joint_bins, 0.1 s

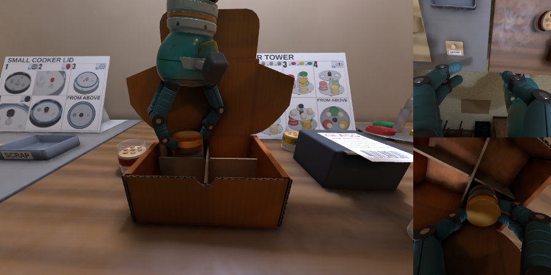R joints 103 34 -77 100 86 -81 -31, 444 41 87, 16 10 -98, -49 87 0, 45, tips 0 -31 145, 12 31 146, -12 32 146. L joints 99 101 -69 119 -69 95 -49, 366 358 204, 1 0 -100, -1 -100 0, 62, tips 0 40 145, 12 -39 146, -12 -39 147. Torso joints 467. Base. Head 2 21. Camera 200 3 176, 93 3 -36, 3 -100 0

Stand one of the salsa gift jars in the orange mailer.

127 127 127 128 127 129 128 62 128 128 128 128 128 128 128 128 128 128 128 128 128 128 128 128 126 128 128 128 128 128 128 128 128 128 128 128 128 128 128 128
